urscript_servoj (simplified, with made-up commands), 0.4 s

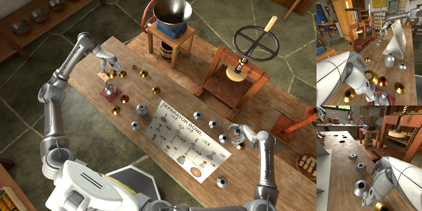R joints 53 78 -57 77 133 -60 -25, 632 -447 50, -27 42 -87, 86 51 -2, 38, tips 13 13 128, 16 88 129, 7 47 80, -11 43 71. L joints 56 59 -23 76 113 -98 -17, 641 339 180, -43 -25 -87, -53 85 2, 31, tips 14 -18 125, 16 -82 124, 7 -48 68, -11 -47 60. Torso joints 623. Base. Camera 173 -191 1155, 37 18 -91, 43 -90 0
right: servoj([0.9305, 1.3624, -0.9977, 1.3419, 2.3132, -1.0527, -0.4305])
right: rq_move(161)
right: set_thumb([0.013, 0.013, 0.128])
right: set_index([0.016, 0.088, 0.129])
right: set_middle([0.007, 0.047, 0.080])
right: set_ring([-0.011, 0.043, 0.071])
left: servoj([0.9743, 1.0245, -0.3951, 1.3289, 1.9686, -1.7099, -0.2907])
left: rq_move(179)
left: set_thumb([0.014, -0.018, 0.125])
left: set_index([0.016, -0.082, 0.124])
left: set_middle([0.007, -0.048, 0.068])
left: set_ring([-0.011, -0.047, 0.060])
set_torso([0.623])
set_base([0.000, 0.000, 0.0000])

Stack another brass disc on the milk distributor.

right: servoj([0.9310, 1.3608, -0.9981, 1.3396, 2.3123, -1.0537, -0.4310])
right: set_ring([-0.011, 0.043, 0.072])
left: servoj([0.9224, 1.0848, -0.3561, 1.3250, 2.0113, -1.7666, -0.3578])
left: rq_move(216)
left: set_thumb([0.016, -0.046, 0.116])
left: set_index([0.020, -0.056, 0.115])
